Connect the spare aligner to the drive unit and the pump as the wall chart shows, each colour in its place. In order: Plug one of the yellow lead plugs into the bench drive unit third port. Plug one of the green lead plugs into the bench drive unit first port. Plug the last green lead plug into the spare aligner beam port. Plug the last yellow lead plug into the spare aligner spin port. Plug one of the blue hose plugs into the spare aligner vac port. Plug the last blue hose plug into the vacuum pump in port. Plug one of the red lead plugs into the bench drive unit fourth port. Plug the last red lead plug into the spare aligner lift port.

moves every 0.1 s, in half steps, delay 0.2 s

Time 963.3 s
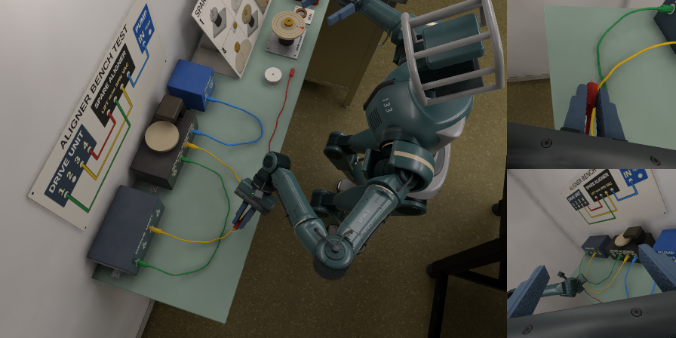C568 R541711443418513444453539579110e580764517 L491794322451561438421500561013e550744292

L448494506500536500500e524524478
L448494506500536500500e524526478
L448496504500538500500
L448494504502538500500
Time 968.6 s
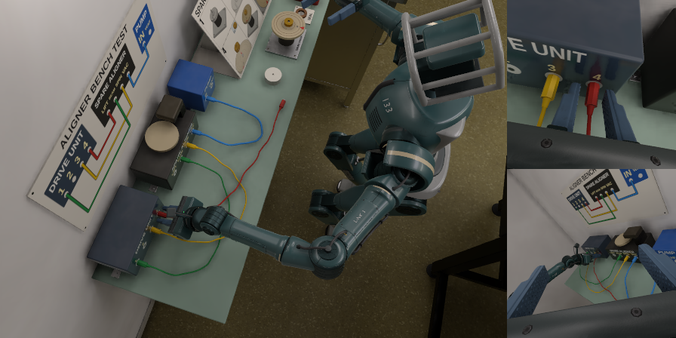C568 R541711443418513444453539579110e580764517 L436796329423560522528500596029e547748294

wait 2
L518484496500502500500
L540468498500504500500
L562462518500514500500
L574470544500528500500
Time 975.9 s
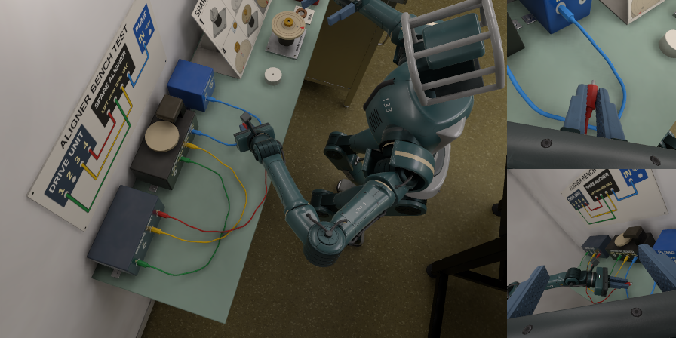C568 R541711443418513444453539579110e580764517 L493790400467566568590500543013e544738299

L436496436502462504500
L438496436502462504500
L438496436502462502500
L438496436502462502500
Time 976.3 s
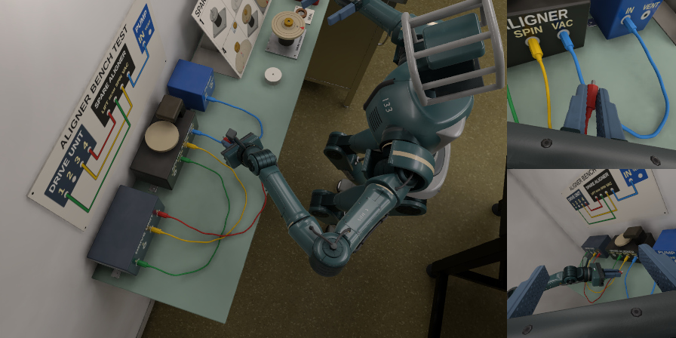C568 R541711443418513444453539579110e580764517 L479789386449564557575500567013e548743294

L438496436500462502500
L438496436500460504500e498498502
L440496438502462504500e494498506
L440504442502464504500e490496510
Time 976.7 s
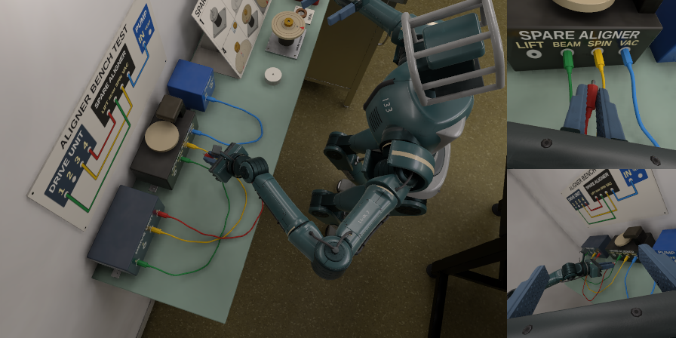C568 R541711443418513444453539579110e580764517 L466789372434563541553500585013e549745293

L442518450502470502500e484502514
L454530470500480502500e480508516
L470538490500490500500e480510516
L486526500e488506510
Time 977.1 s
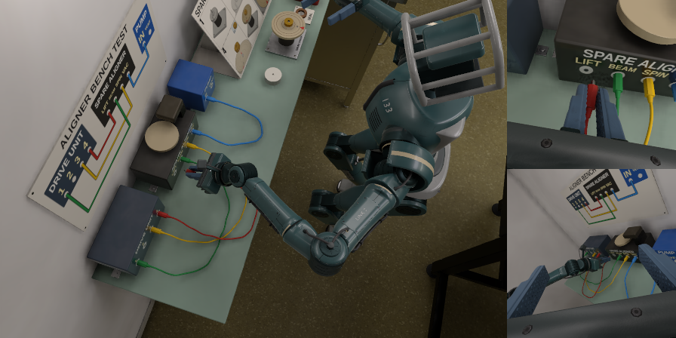C568 R541711443418513444453539579110e580764517 L453791360425561525531499595013e547744295

Le496502504
hold
hold
hold
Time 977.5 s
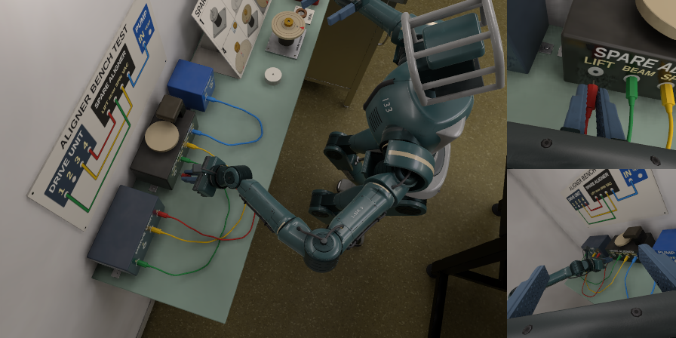C568 R541711443418513444453539579110e580764517 L451796360424561522528500596013e544746297

L496498502
L490498504
L488500504
L490500504
L490500504
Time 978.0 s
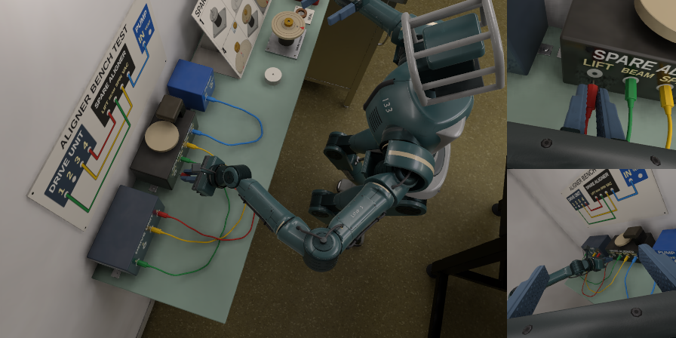C568 R541711443418513444453539579110e580764517 L450795360424561523528500596013e543745298

L490500504
L488500504
L488500504
L486496504
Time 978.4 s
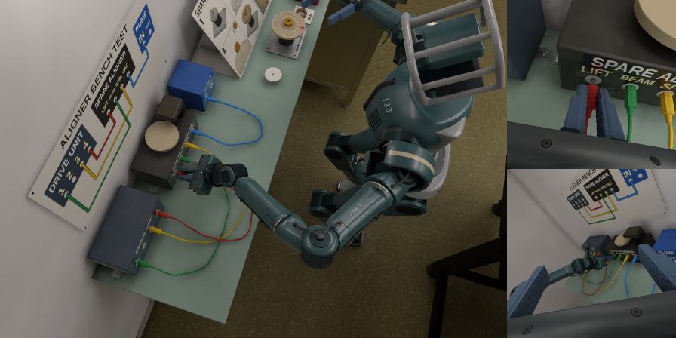C568 R541711443418513444453539579110e580764517 L447795361424561523528500596013e542745300

L486496504
L484496506
L480496506
L478496506
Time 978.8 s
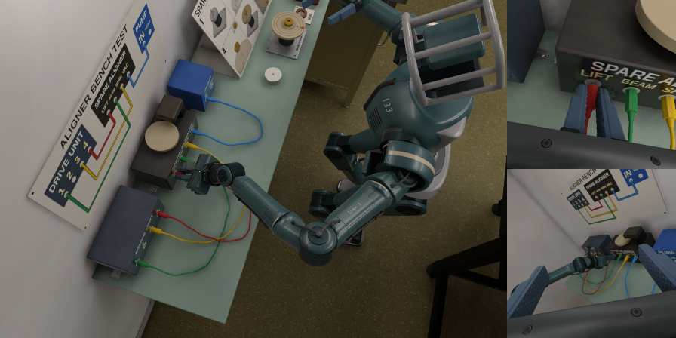C568 R542711443418513444453539579110e580764517 L446796361425562522528500596013e541745301

hold
L486496504
hold
hold
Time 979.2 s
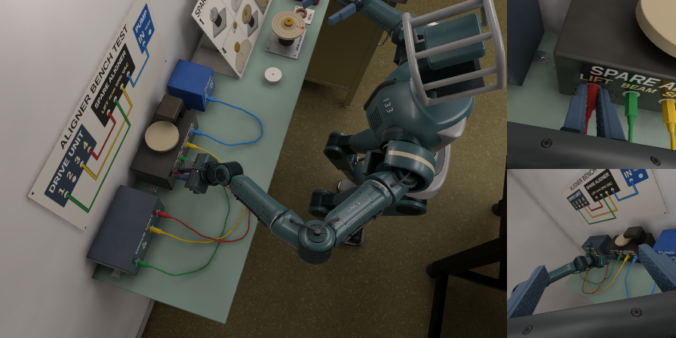C568 R542710442418513444453539579110e580764517 L445796362425562522528499596013e540745302

L496496502
L504496500
L504496500
L504496500
hold
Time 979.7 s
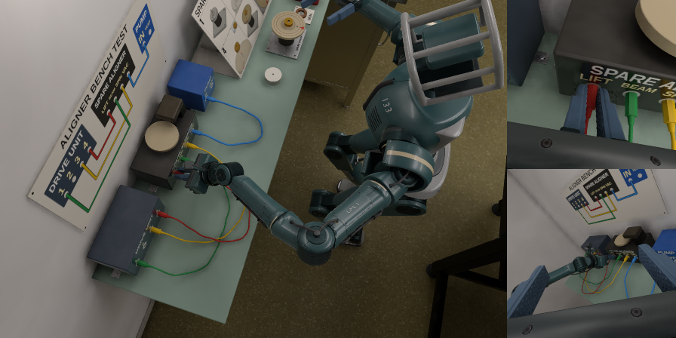C568 R541711443418513444453539579110e580764517 L445796362424561522528500596013e540745301

hold
L502496500500500500516
hold
hold
L502500498
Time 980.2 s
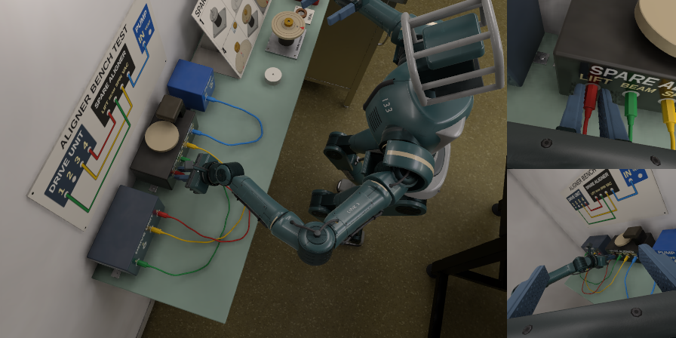C568 R541711443418513444453539579110e580764517 L445795362424561522528500596022e540745301

L514486496
L528470492
L538450486e532488470
L542438484e536482470
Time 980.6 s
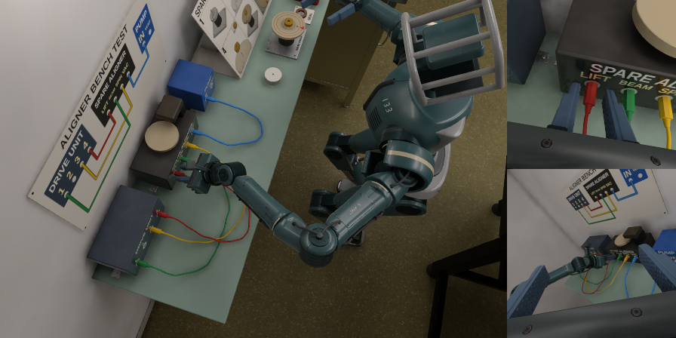C568 R541711443418513444453539579110e580764517 L447793361424561522528500596029e541745300

L540430488
L532426490498500500500
L528424492
L526426492
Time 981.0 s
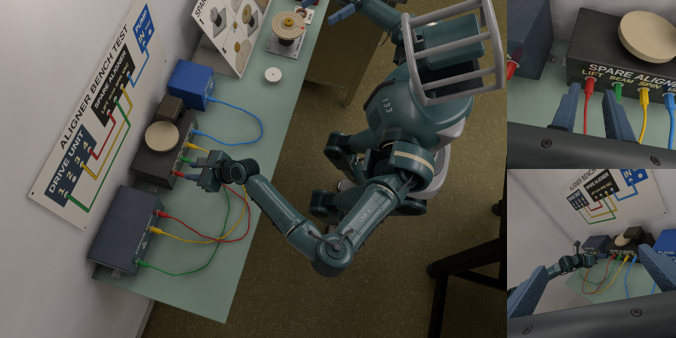C568 R541711443418513444453539579110e580764517 L456780359424561523528500596029e549742294

L522436492
L516454494
L508476498
hold
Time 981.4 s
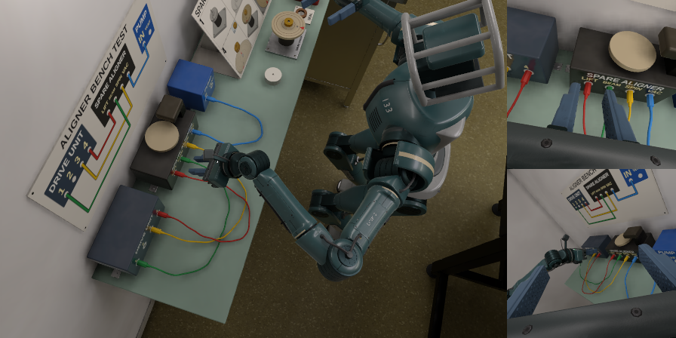C568 R541711443418513444453539579110e580764517 L462765357424561523528500596029e553740291

L500500500
hold
hold
hold
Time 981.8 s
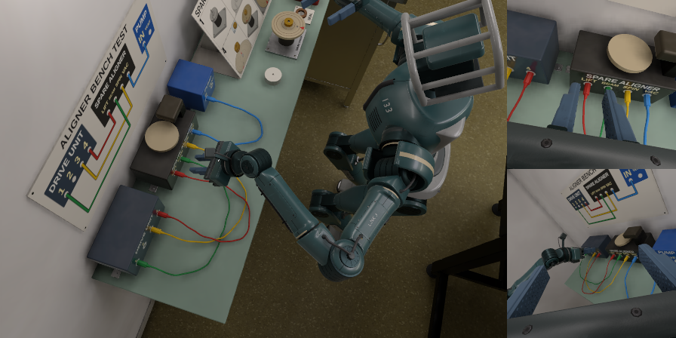C568 R541711443418513444453539579110e580764517 L462763357424561523528500596029e553740290

hold
hold
hold
hold
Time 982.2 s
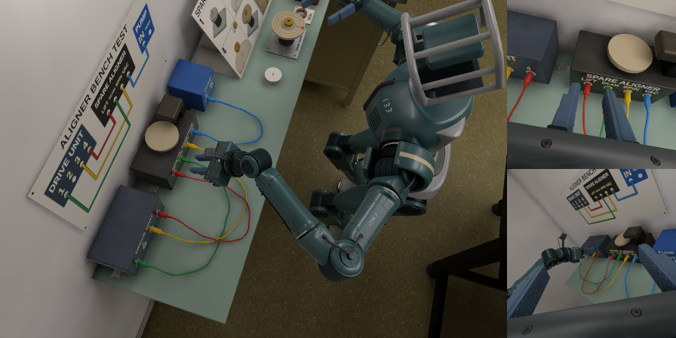C568 R541711443418513444453539579110e580764517 L462763357424561523528500596029e554740290

hold
hold
hold
hold
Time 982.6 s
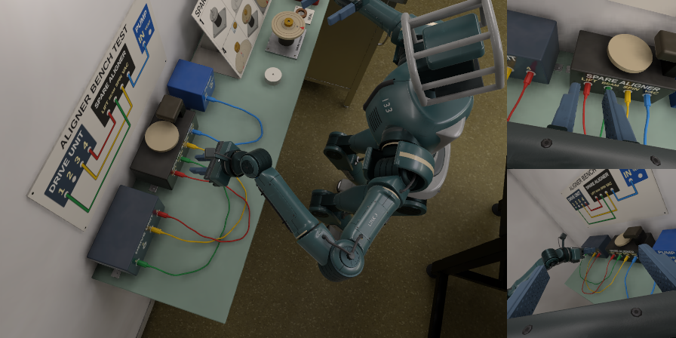C568 R541711443418513444453539579110e580764517 L462763357424561523528500596029e554740290

done
